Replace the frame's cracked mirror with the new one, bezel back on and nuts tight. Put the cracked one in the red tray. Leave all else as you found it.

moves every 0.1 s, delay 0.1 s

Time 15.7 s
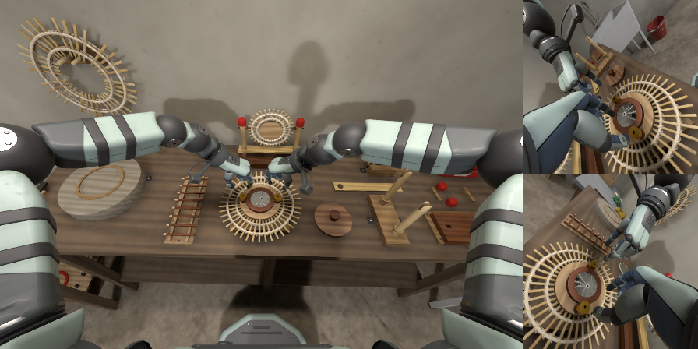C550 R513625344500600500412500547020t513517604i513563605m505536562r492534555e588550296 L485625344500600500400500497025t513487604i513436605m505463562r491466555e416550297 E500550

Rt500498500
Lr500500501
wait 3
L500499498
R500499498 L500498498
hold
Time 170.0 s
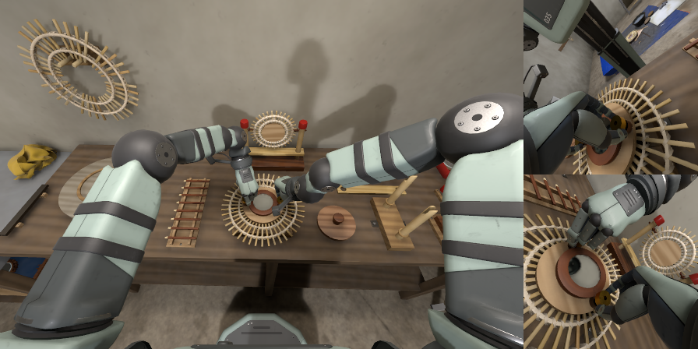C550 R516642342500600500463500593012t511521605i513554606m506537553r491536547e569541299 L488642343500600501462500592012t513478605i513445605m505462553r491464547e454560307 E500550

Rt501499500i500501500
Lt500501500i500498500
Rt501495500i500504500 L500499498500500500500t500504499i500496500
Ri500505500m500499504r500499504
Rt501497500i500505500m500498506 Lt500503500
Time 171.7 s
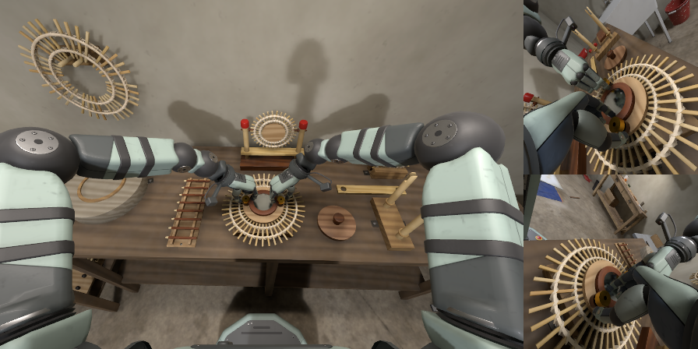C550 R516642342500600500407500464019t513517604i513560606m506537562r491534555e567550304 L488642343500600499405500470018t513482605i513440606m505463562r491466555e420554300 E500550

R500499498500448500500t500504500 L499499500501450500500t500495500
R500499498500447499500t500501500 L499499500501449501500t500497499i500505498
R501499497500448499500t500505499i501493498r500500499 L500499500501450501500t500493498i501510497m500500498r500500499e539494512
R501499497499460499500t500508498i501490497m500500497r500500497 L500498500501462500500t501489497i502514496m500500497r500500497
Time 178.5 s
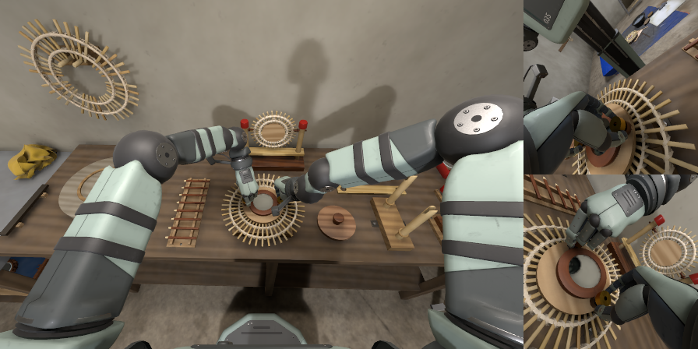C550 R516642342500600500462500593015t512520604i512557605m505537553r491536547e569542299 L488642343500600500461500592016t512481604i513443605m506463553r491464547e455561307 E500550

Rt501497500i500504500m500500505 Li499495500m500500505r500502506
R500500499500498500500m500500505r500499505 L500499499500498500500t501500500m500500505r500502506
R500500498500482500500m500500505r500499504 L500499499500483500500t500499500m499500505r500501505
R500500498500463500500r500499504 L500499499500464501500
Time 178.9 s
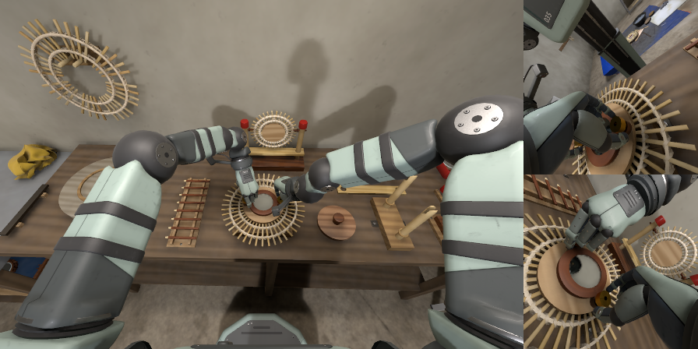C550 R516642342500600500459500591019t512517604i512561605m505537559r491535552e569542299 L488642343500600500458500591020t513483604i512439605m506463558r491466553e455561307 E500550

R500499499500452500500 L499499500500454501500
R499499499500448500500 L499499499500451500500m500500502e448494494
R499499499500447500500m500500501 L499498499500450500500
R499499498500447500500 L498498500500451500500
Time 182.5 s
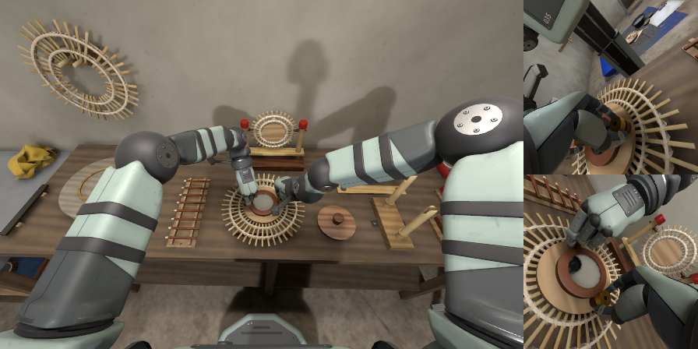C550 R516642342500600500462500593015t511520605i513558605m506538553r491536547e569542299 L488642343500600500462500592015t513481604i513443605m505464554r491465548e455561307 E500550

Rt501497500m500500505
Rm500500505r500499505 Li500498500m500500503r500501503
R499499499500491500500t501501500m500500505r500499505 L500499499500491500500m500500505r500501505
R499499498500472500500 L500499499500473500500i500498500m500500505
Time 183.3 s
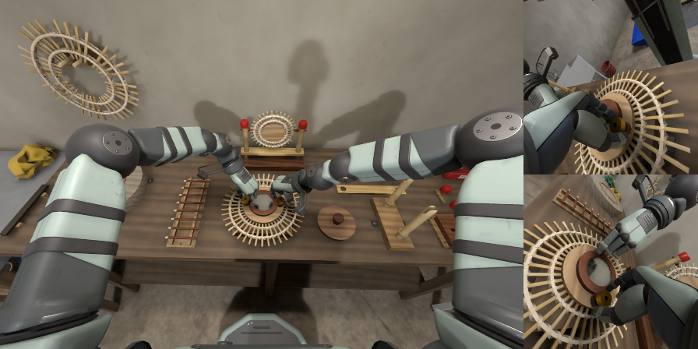C550 R516642342500600499415501552019t513517605i513562605m506537562r491534555e577544298 L488642343500600500415500553019t513483604i513439605m505464561r491466554e440557307 E500550

R499499498500447500500 L498499500500451500500
R499499498500447500500 L499499500500450500500
R500500497500448500500t500503500i499497500 L500498501501450501500t500497500i500501500
R500500497500447500500t500505500i499495500 L500499501501450501500t500495500i500503500
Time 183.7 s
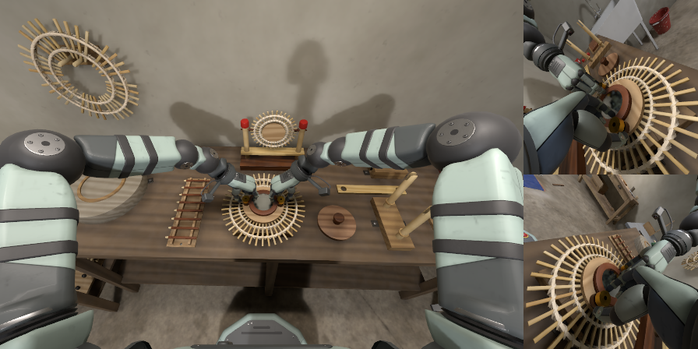C550 R516642342500600501405501469019t513518605i513561605m506537562r491534555e569550303 L488642343500600500403500475019t513482604i513439605m505464562r491466555e419555301 E500550

R501500497499447500500t500505500i500495500 L500499500500450500500e493500497
R501499497499448499500t500505500i500494500 L499499500500450500500t499496500i499503500
R500499498500448500500t500502499i501497499 L499499500501451501500t500501500i499503500
R500499498500447500500t500507498i501493498m500500498r500500499 L500499500501451501500i499503500e535495512
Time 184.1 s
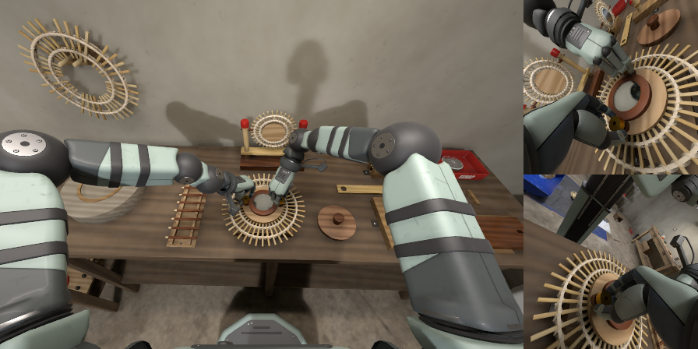C550 R516642341500600500445500416012t513521605i512556606m506537562r491534555e555556306 L488642343500600499438499422013t512479604i513442605m505464562r491466555e418555300 E500550

R501499497499455499500t501511497i502490497m500500497r500500497 L500499500501457500500i500504500
R501499497500474499500t500511497i501490497 L500499500501474500500t501496500i501502500
R501499498500498500500t500512497i501489497m500500497 L500499499500497500500t501491498i501506498m500500498r500500498
R500499498500525500500r500500498 L500499498500522500500t501486497i502510497m500500497
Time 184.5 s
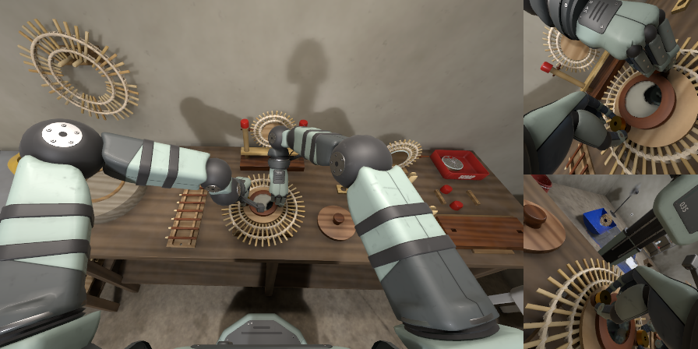C550 R516642341500600500491500400010t513523604i513554605m506537559r491534552e541562306 L487642343500600500479500402012t513478604i513445605m505464562r491466555e430553303 E500550

R500499498500543500500m500500497r500500498 L501500499500540500500r500500497
R500499499500551500500t502513497r500500498 L501499499500548500500t500490498m500500497
R501499499500553500500m500500497r500501498 L502499499500550499500t500489497i501511497m500500497r500500498e477510493
R501499499501553500500 L502499499500551499500t500492498i501508498r500500498
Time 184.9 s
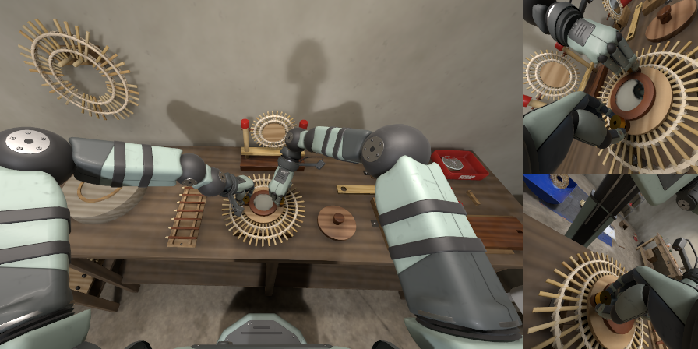C550 R516642341501600500430500429010t512523604i513553605m506537556r491534550e557555306 L488642343500600499425499434009t513476604i513445605m505464558r491466552e418555300 E500550

R501499499501552500500m500500498r500501498e545485490 L502499498501551499500t499496499i500504499m500500497r500500498
R501499499500552501500m500500498r500501498 L502500498501550499500r500500498
R501499499500553501500 L502500497500550500500m500499498r500499498
R500499499501553500500 L501500497500550500500
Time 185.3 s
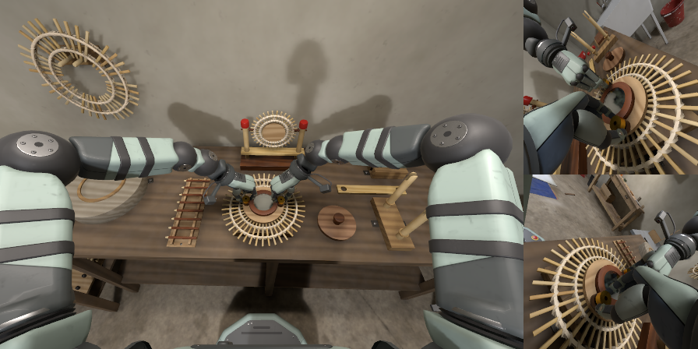C550 R516642341500600500400500497010t511523604i513554605m506537554r491535548e575549301 L488642343500600501400500501011t513478604i513445605m506464555r491466549e423556302 E500550

R500500499501552500500 L501500497500551500500t499493498i501505499r500499499
R500500499501552500500 L501500497499550500500t499491498i501506499r500499499
R501499499500552500500 L501501497499550500500t499490497i501507498m500499499
R500500499500552500500 L501501497500550500500t499489498i501508498r500499499
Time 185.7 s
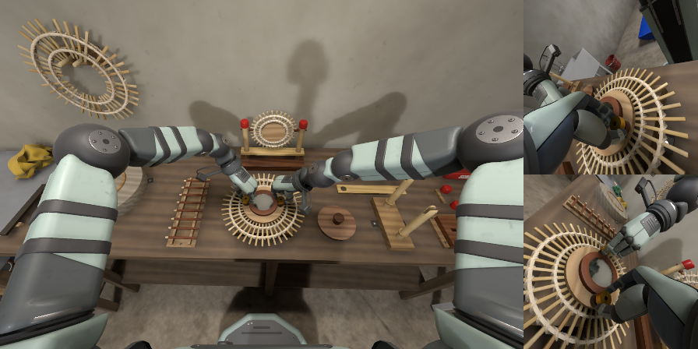C550 R516642342500600500420500560009t511523604i513554605m506537554r491536547e579546298 L488642343500600500420500560011t514477604i513446605m506463554r491465548e437556306 E500550

R500500499501546500500t502508498i501493498 L501500496500544500500t499493499i501505499m500500499
R500499499501528500500t500501500i500498500 L501500496500527500500t500499500i501501500m500501501
R499499500500511500500t500499500i500499500 L500501497t500501500i500499500r500501501
Rt500499500i500500499
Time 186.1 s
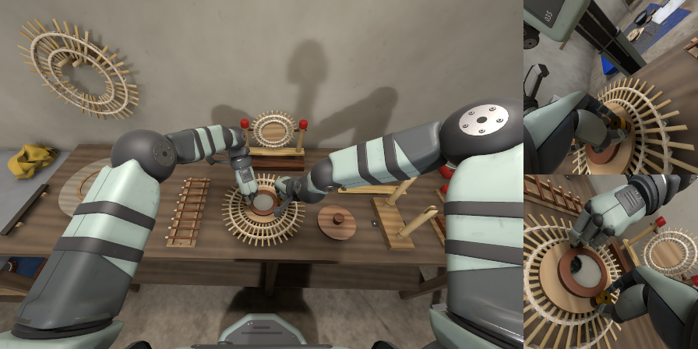C550 R517642341500600500461500592011t511523604i512555605m506537554r491536547e571542299 L488642343500600501461500592012t514479605i513446605m506463554r491464548e454560307 E500550

R500500499t500499500i500501500 Lt500500499i500498500
R500500499500500499500 L500500498500500500500t500500499i500498500
Rt500497499i500504500 Lt500503499i500496500
Rt501496500i500505500m500500503r500499503
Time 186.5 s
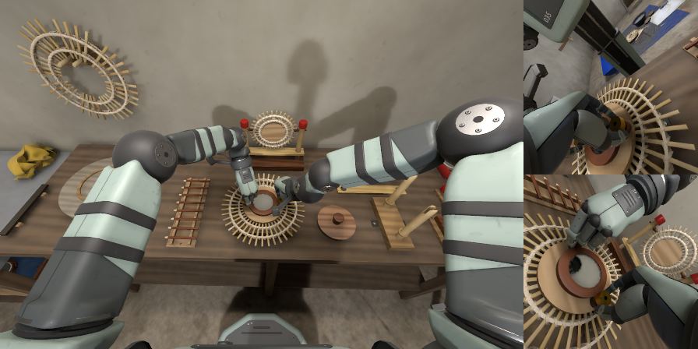C550 R516642342500600500462500593013t511521604i512557605m506537553r491536547e569542299 L488642343500600500461500592015t514481604i513443605m506463555r491465549e454561307 E500550

Rm500500505r500499504 Lt500503500
Rm499499506r500499505 Lt500501500i500498500m500500502r500500502
R500500499500491500500t501499500m499500505r500499505 L500499499500491501500t499500501m500500505r500501504
R499500498500472500500m499500504 L500499499500473501500i500498501m500500505r500501505
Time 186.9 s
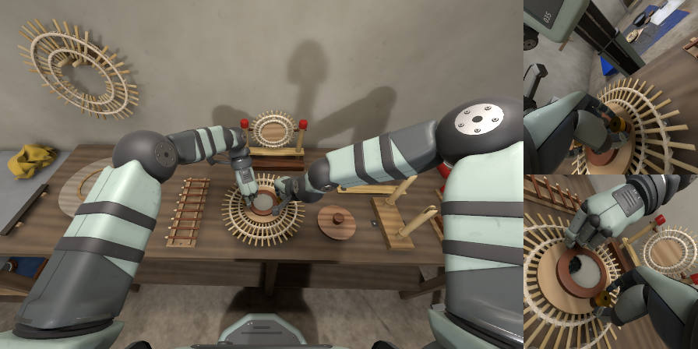C550 R516642342500600500458501591018t512518604i512561605m505536559r491534553e571542299 L488642343500600500456500590019t514483604i513440605m506463556r491465550e454560307 E500550

R499499498500456500500m500500502r500500503e530511496 L499499499500459500500m500500505r500501504
R500499499500449500500m500500502 L499498499500452500500r500500503
R500499499500448501500 L499499499500451500500e448498493
R499499499500448501500 L499499500500451500500m500500501
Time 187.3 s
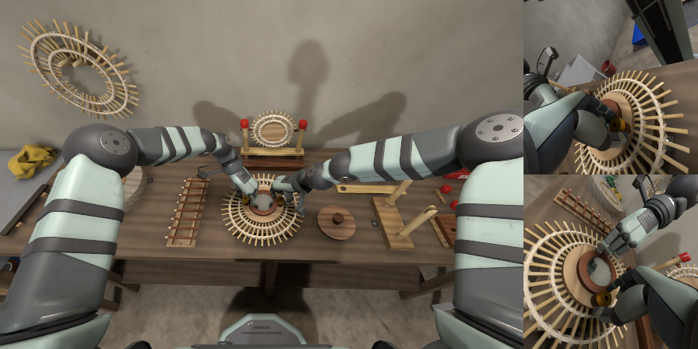C550 R516642342501600500414501552019t512517604i513562605m505536562r491534555e578545298 L488642343500600500415500552019t513483605i513439606m506463561r491466554e439557307 E500550

R499499498500447500500 L499499500500451501500
R499499498500447500500 L499498501501451501500
R500500497500447500500t500502500i500497500 L500499500501450500500t500497500i500504500m500500501
R500500497500447500500t500505500i500495500 L500499500501450500500t500494500i500506500e482502493
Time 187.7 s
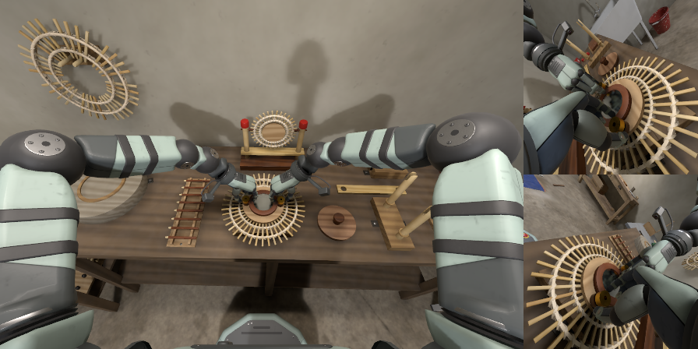C550 R516642342500600500402500478019t512517604i513562605m505536562r491534555e572549302 L488642343499600500401499484019t513483605i513439606m506463562r491466555e421556302 E500550

R500499497500447500500 L500499500501450500500i500507500
R500499498499448500500t500504500i500495500 L499499501500450501500t500497500i500503500
R500499498499448499500t500499500i500499500 L500499500500450501500t500496499i500505499m500500499
R501500497500448499500t500504499i500496499m500500499r500500499 L500499500501450501500t501491498i501510497m500500497r500500498e535496512
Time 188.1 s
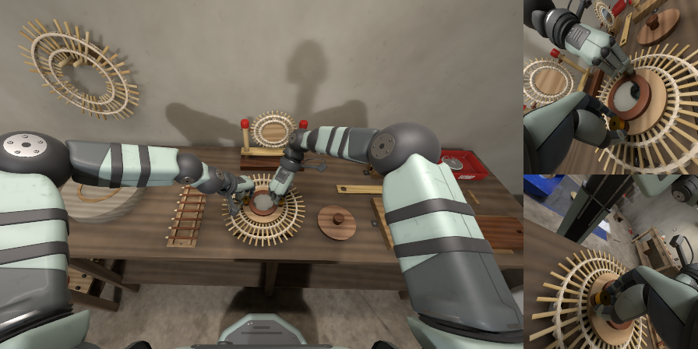C550 R516642341500600500453500412013t513521604i513557605m505536562r491534555e551559307 L488643343500600499445499417012t512478605i513444606m506463562r491466555e421554301 E500550

R501499497500455500500t500510498i501491498m500500498r500500497 L500499500501457500500t502487496i502514495
R501499498500474500500t501512497i502489497m500500497 L499499500501475500500i502512496m500500497r500500498
R500499498500498500500m500500497 L499499499501497500500t502488497m500500497r500500498
R500499498500525500500t500511497i501489497m500500497r500500498 L500499499500522500500t502492499i500506499r500500498
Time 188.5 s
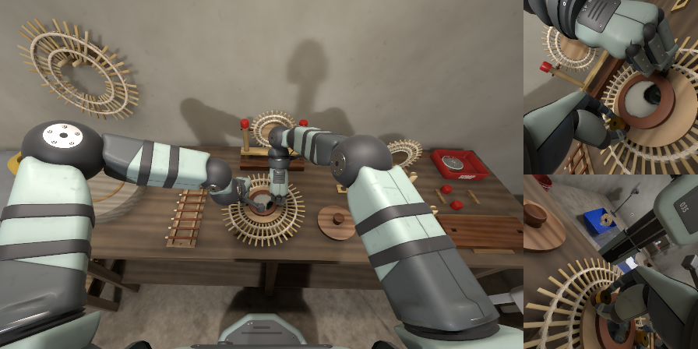C550 R516642341500600500491500400009t513523604i513554605m505536559r491534553e541562306 L487642343500600500479500402010t512477604i514446605m506463559r491466553e429553304 E500550

R501499498500543500500i501489497m500500497r500500498 L501499499500540500500t501493499i500505499m500500497r500500498
R501499498500551500500t501512497r500500498 L501499499500548499500t501492498i501507498r500500498
R500499499500552500500m500500497r500500498 L501499499500550499500t500491498i501509498m500500497r500500498e477510493
R500499499500552500500t503513497r500501498 L502499499500551499500t500490497i502510497r500499498
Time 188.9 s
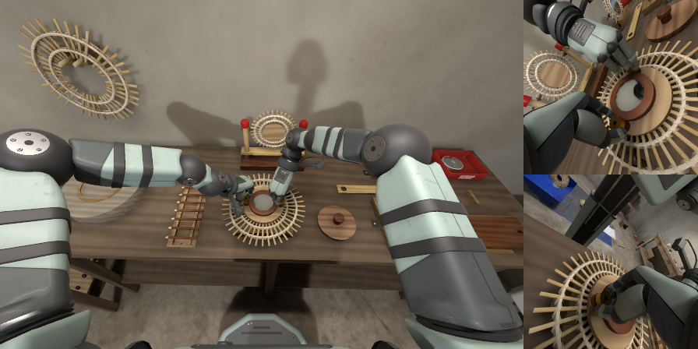C550 R516642341500600500437500422009t511523604i513553605m505536557r491534551e553557307 L488642343500600500431500427010t514477605i513445605m506463556r491466551e419554301 E500550

R501499499500553500500m500500498r500501498e546486490 L502499498500551499500t499493498i501508498r500499498
R501499499501553501500 L502499498500550499500t499494498i501507498m500499499
R501499499501552500500t504513496m500501498r500501498 L502500497500550499500r500499499
R500499499500552500500 L501500497500550499500i501506499m500500501
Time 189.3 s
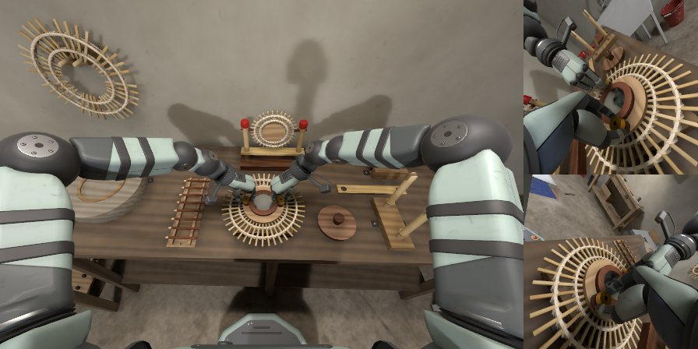C550 R516642341500600500401500488009t511523604i513554605m505536554r491535549e571550302 L488642343500600500400500492011t513478604i513446605m506463554r491465548e419556301 E500550

R500500499500552500500 L500500497500550500500t500491498i501507498
R500499499501552500500 L500500497500550500500t500489498i501508498m499500500
R500499499501552500500 L501500496500550499500t500488497i501510497m500499499
R500500499501553500500 L500500496499550499500t500487497i502511497r500500499
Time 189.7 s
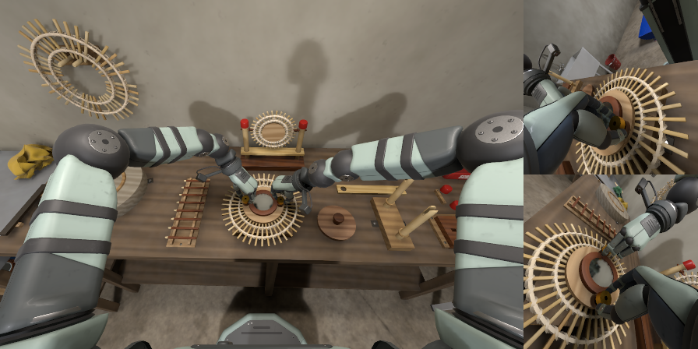C550 R516642341500600500419501559010t512523604i513554605m505537553r491536547e579546298 L488642343500600501420500560011t513478604i513446605m505463554r491464548e436557306 E500550

R500499499501546500500t502508498i501493498 L500500496499544500500t500491498i501507498
R499499499501527500500t500502500i500498500e479498505 L500500497500526500500t500498500i500501500m500501501r500499500
R499499499500511500500t500499500i500501500 L500500497500510500500t500501500i500499500r500500501
Li500499500
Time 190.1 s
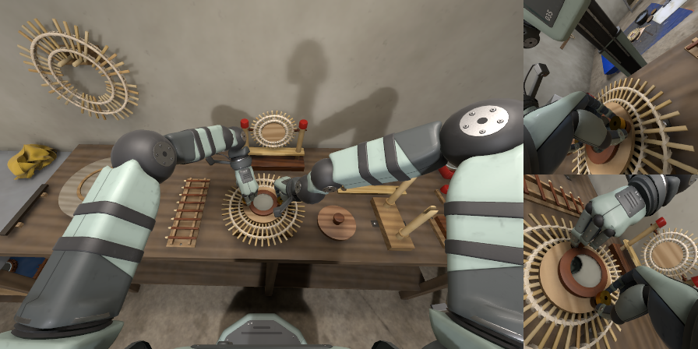C550 R516642341500600500461500592011t511522604i513555605m505537553r491536547e571543299 L488642343500600500460500592012t514479605i513446605m506463554r491464547e454560307 E500550

Rt500499500i500501500 Lt499500500i500499500
Rt500499500i500501500 Lt499500500i500498500
Rt500496500i500504500 L500500498t500503500i500496500
Lt500504499i500494500m500500502r500501502
Rm500500502r500499502 Lt499504499m500500505r500501504
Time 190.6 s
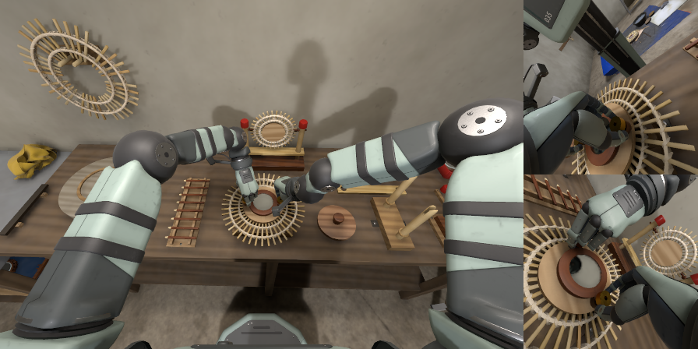C550 R516642342500600500462500592015t511520604i513558605m505537553r491536547e571543299 L488642343500600500460500592017t513482605i513443605m506463555r491464548e455561307 E500550

R500500499500499499500t501499500i500502500m500500505r500499504 Lt499502500m500500505r500502505
R500500499500486499500t501499500r500499504 L499499499500486500500t500499500m500500505r500501504
R499499499500466500500m500500505r500499505 L499499499500468500500t500498500r500501503
R500499499500453500500i500501500m500500505r500499504 L500499499500455501500m500500502r500500502
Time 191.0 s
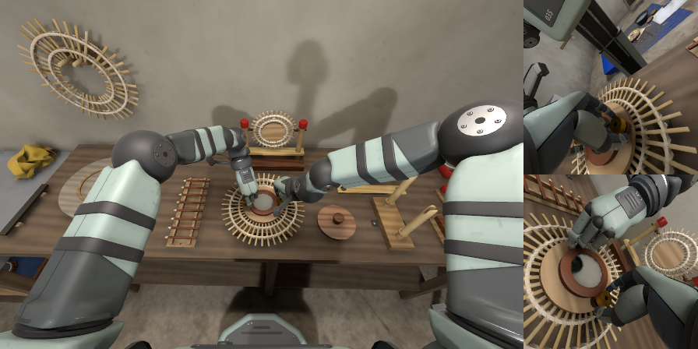C550 R516642342501600500449501586018t512518604i513561605m505537557r491535551e575544299 L488642343500600500448500585020t513484604i513439605m506463560r491466553e448559307 E500550

R500499499500449501500r500499504 L500499499500452501500t500499500e449495495
R499499499500447501500m500500502 L499499500501451500500
R499499499500447500500m500500501 L499499500501451500500m500500501
R499500498500447500500 L499499501501450500500
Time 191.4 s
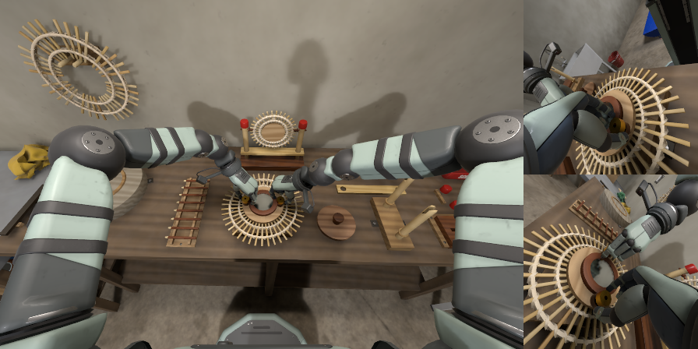C550 R516642342500600500404500529019t512517604i513562605m505537561r491534555e576547300 L488643343500600500405500532019t513483604i513439605m506463562r491466555e427557304 E500550

R499500497500447500500m500500501 L499499501500450500500
R500500497500447500500t500503500i500496500 L500498500500450500500t500497500i500504500
R500499497500448500500t500504500i500495500 L500498500501451501500t500496500i500505500e486502494
R501499497499448500500i500495500 L500499500501450501500t500496500i500505500
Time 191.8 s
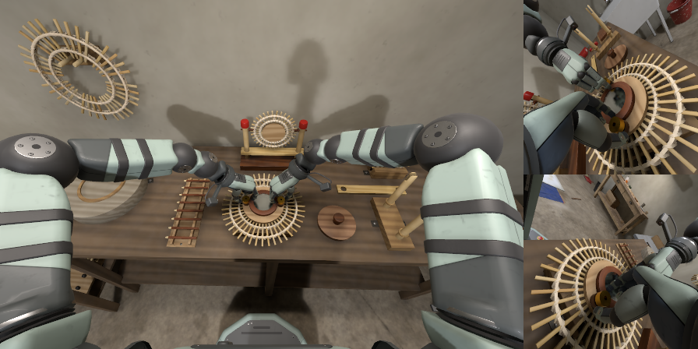C550 R516642342500600501407500463019t512518604i513561605m505537562r491534556e567551304 L488642343500600500405500469018t513482604i513440605m506464562r491466555e418557300 E500550

R501499497499448500500t500503501i500495500 L499500500500450500500t500496500i500504500
R500499498500448500500t501500500i500498499 L500499500500450500500t500496500
R500499498500448499500t501505499i501494498m500500499r500500499 L500499500501451501500t500501500i500501500
R501499498500460499500t501511497i502489497m500500497r500500497 L499499500501462501500t500496499i500506498m500500499e535498511
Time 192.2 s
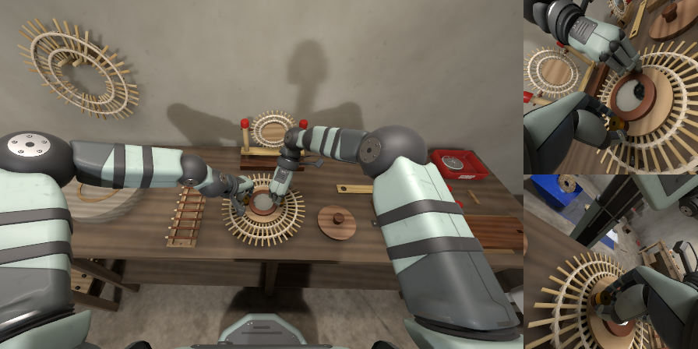C550 R516642341500600500459500409013t513521605i513556605m505537562r491534556e549559307 L488642343500600499449499414012t513478604i513443606m506464562r491466555e421555301 E500550

R501499498500480500500t501513497i502487497 L499499500501480500500t501491498i501511497m500500497r500500498
R501499498500508500500t500512497m500500497 L499499499500506500500t501489498i501511497
R501499498500533500500m500500497r500500498 L500499499500530500500t501494499i501505499m500500497r500500497
R501500499500548500500r500500498 L501499499500544500500t500496499i501504499m500500497
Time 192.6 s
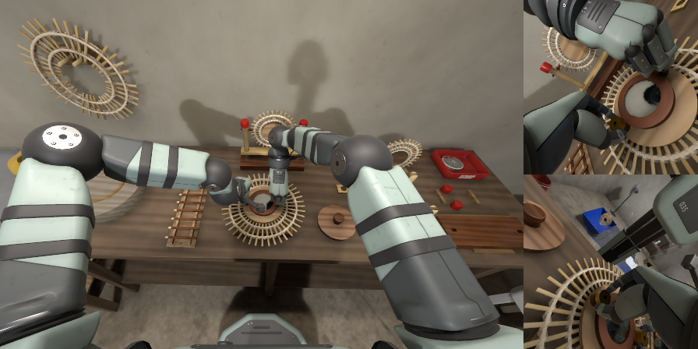C550 R516642341500600500481500402010t512523604i514553605m505537559r491534553e545561307 L487642343500600500470500405011t513477604i513445605m506463560r491466553e424554302 E500550

R500500499500552500500m500500497r500500498 L501499499500550499500t499495499i501506499r500500498
R501499499500552500500t503512497r500500498 L502499499500551499500t499494498i501508498m500500497r500500498
R501499499500552500500e546484492 L502500498500551499500t499492498i501509498r500500498
R501500499500553500500t504512497m500500498r500501498 L502500498500550499500t500496499i501505499m500500497r500500498
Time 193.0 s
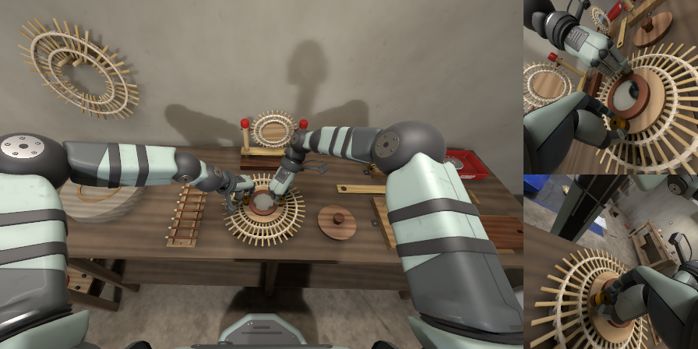C550 R516642341501600500425500433010t511522604i514553605m505537556r491534551e559554306 L488642343500600500421499439011t513478604i513445605m506463557r491466551e417556300 E500550

R501500499501552500500 L501500498500550499500m500499498r500499498e520505510
R501499499501552500500 L501500497500550499500m500499499r500499499
R501500499501552500500m500501498r500501498 L501500497500550499500t500494499i501505499r500499499
R501500499500552500500 L501500497500550500500t500492498i501507498r500499499
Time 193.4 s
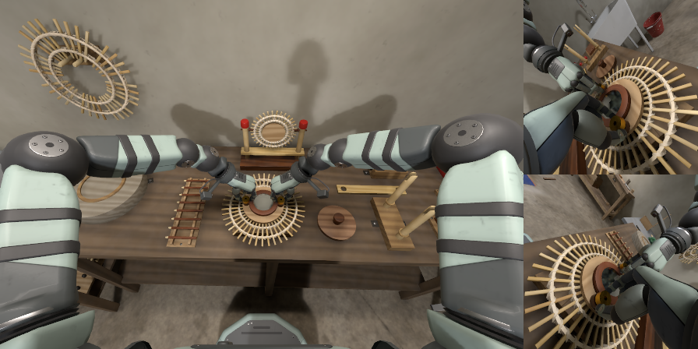C550 R516642342501600500400501504010t511522604i514553605m505537554r491535549e576549301 L488642343500600500400500507012t513478604i513446605m506463554r491465549e423557303 E500550

R501500498500552500500 L501500496500550500500t500491498i501508498m500500499
R501500498501553500500 L500501496500550500500t500490497i501509497r500499499
R500500498501552500500t505511497r500501500e478494505 L500501496499549500500t500489497i501509497
R500499499501539500500t502505499i500495499 L500500496499537500500t500495499i501504499
